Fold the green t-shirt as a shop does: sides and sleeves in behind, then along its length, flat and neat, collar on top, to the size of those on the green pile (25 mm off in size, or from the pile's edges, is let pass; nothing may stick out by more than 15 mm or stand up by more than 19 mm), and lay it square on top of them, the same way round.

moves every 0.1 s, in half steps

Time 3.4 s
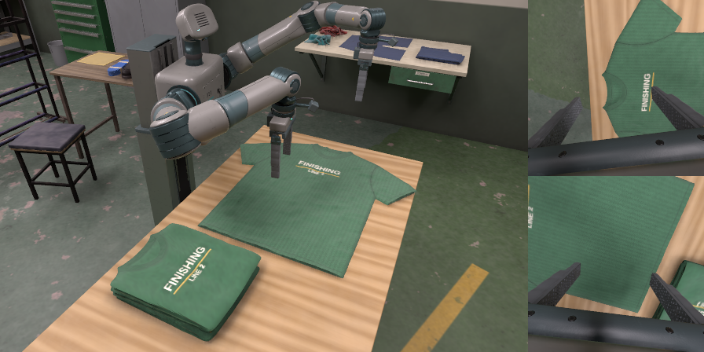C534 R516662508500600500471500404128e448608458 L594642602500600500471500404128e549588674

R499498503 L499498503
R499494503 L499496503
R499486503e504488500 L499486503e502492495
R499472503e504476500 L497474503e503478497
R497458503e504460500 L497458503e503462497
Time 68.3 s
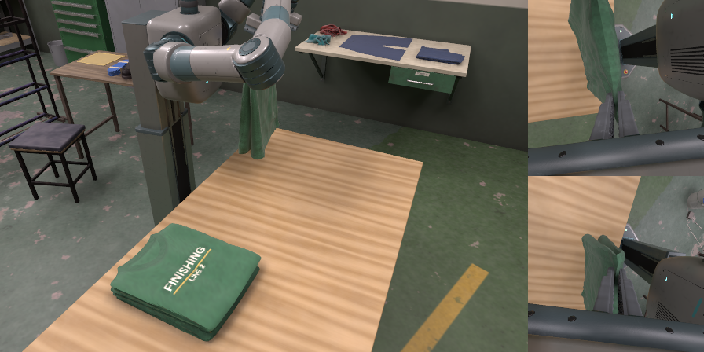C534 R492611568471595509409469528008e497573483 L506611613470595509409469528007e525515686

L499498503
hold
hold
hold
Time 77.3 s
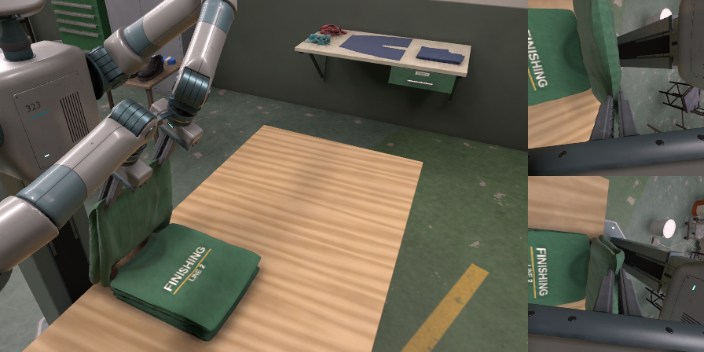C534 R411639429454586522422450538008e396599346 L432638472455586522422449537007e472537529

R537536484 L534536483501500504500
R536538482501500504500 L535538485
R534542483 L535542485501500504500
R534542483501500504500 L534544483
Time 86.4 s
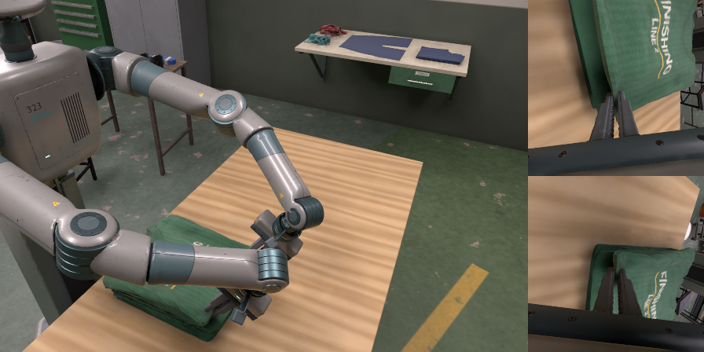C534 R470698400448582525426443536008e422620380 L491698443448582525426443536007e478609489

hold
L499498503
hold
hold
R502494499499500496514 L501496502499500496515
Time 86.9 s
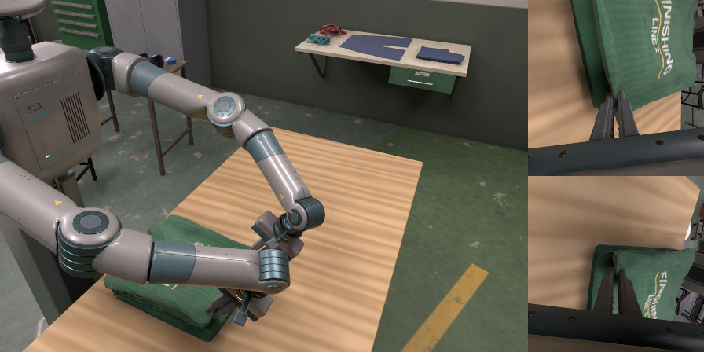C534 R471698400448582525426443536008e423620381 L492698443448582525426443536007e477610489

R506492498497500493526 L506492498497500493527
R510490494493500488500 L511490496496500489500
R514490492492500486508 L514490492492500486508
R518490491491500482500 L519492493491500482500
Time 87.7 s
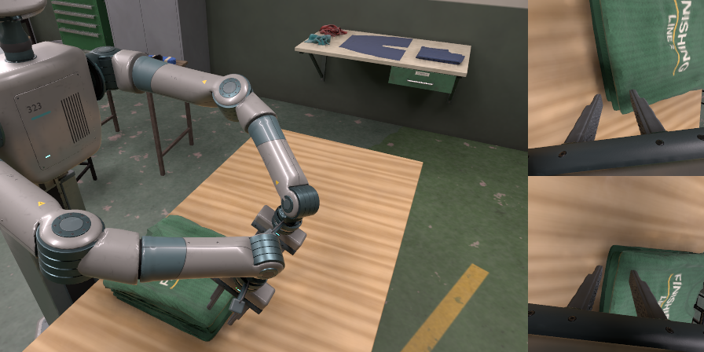C534 R477696397464592517417460540050e419615372 L498696440464592518418460540050e481599495

R525478488487500473506 L525478488486500473506
R522470490487500473500 L522468490486500473500
R518458491488500475510 L519458493488500475509
R509444495489500476500 L509444496489500476500
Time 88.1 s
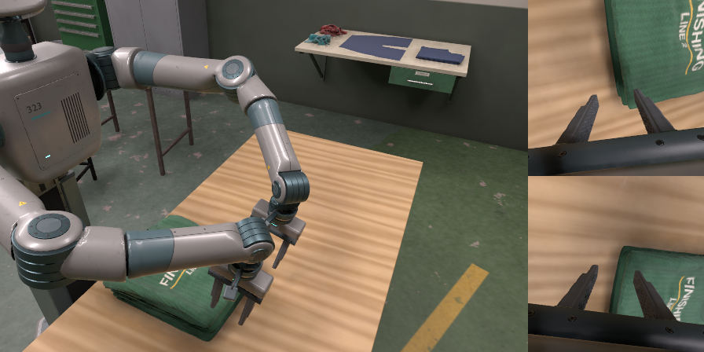C534 R482691395479597510412477543066e415609365 L502691438479597510413477543065e483588501

R500434500490500478514 L500434500490498478514
R488424507490500480500 L488424507490500480500
R475416514494500483515 L475416512491500482515
R462414519494500485500 L462412519492500486500e495420547
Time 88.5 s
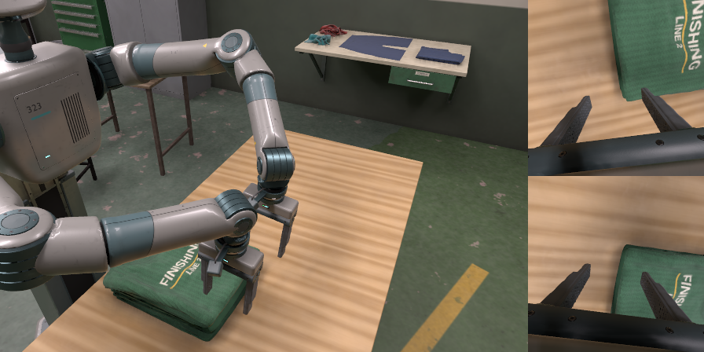C534 R481679395492600503410491543095e409600358 L502679438492600505410491544094e483573508

R451412523496500489515e466442466 L452412525494500490515
R441412529494500490500 L441412531495500491500
R432414535495500491512 L434414534495500491512
R423418540 L424418538
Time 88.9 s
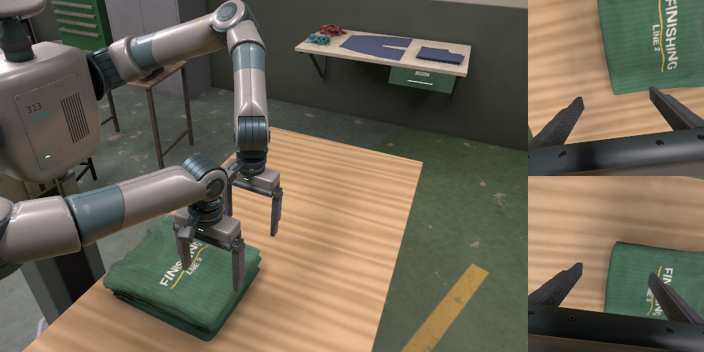C534 R472664400500600500410500544122e402590351 L492664443499600500410499544121e481557517

R419424540499500498506 L419422540499500498506
R417430540 L417430540
R421438539 L419438540
R424448538 L424448538
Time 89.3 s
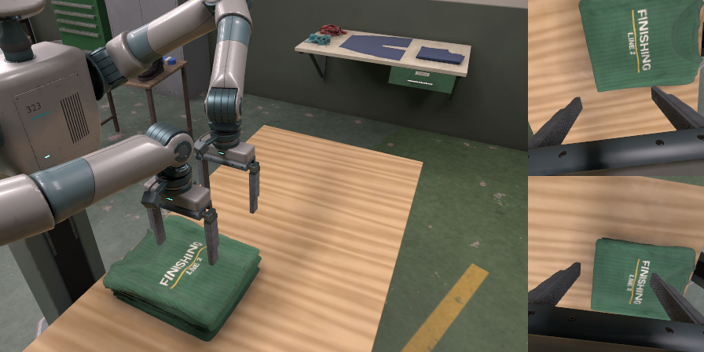C534 R460653405502600499410502544128e396583347 L480653448501600500410501544127e476544525

R430456535 L432456535
R441466531 L443466530
R454474524 L454474524
R469484514 L470484516
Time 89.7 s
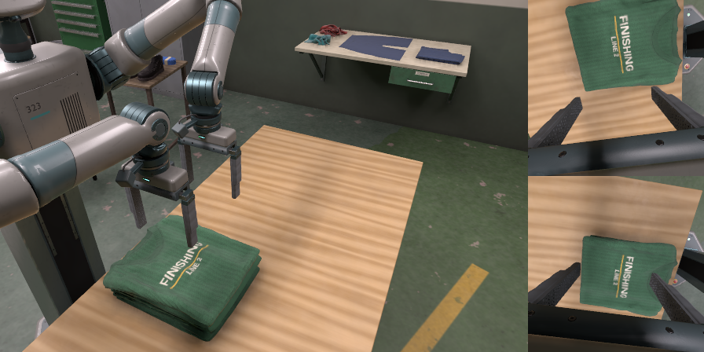C534 R447645411501600499410501544128e393578346 L468645454500600500410500544127e472538529

hold
hold
hold
hold
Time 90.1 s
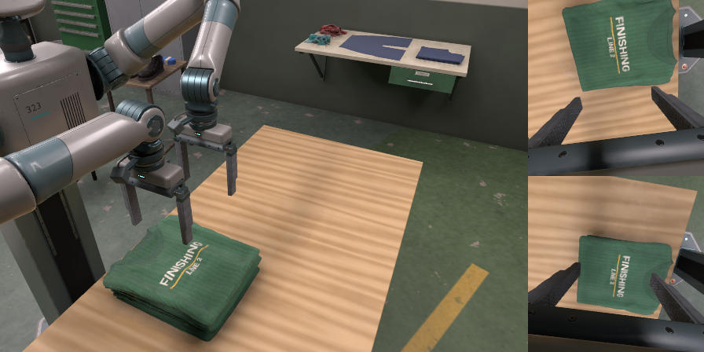C534 R446645412500600500410501544128e393578346 L467644455500600500410500544127e472537530

hold
L501506513494500502500
L504512522489500504500
L508520533485500506500
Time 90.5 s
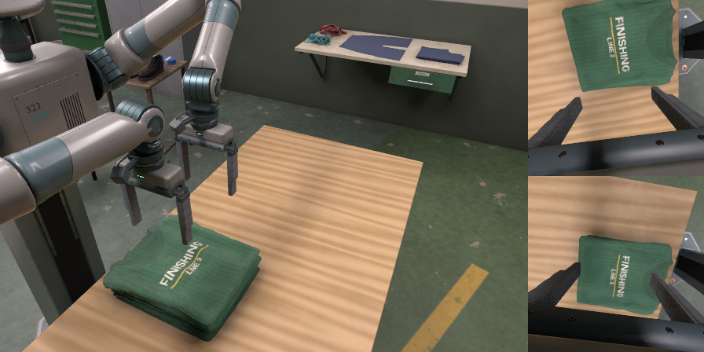C534 R445645412500600500410501544128e393578346 L467645456499600498410500544127e473538533

L509522539482500509500
L511526545480500510500
L512528547476500511500
L515530550475500512500
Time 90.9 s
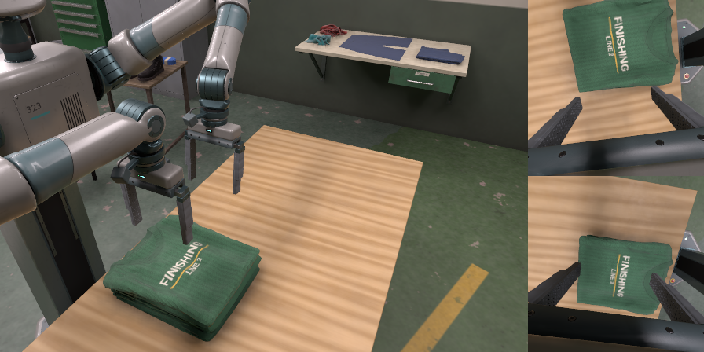C534 R446645412500600500410501544128e393578346 L469650463493599486410500544127e477545549

L516532552475500512500e514564615
L517532556473500513500
L516534558473500513500
L516536558472500515500e496610634
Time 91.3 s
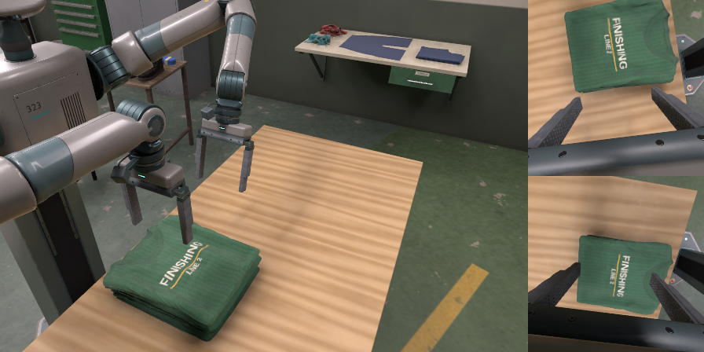C534 R446645412500600500410501544128e393578346 L472656473486594470410500544127e478557570

L517534560472500515500e486618632
L517534562472500515500
L517534562471500513500
L517534560471500513500
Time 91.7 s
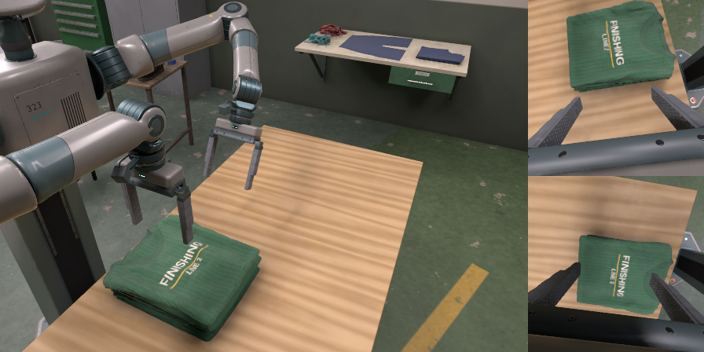C534 R446645412500600500410501544128e393578346 L475662483477586454410500544127e474576593

L518532557471498513500
L517530556473498513500
L517528556473500513500
L516526552475500512500
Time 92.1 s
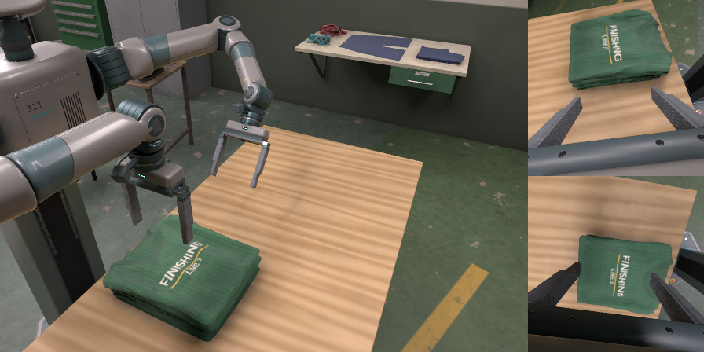C534 R446645412500600500410501544128e393578346 L479668494471575441410500544127e466589607

L515526550475500512500
L513522544478500510500
L510522543480500510500
L510518537482500509500
